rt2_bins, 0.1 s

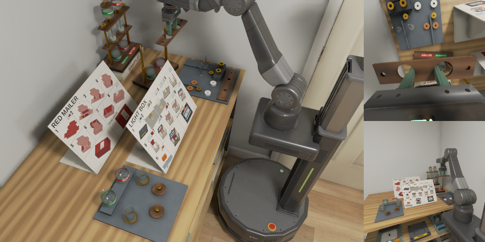R 665 -207 287, -1 0 -100, 11 99 0, 47. Base. Camera 162 1042 1165, 22 -61 -76, -94 -34 0

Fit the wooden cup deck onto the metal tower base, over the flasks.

0 144 135 135 128 128 122 169 128 128 128
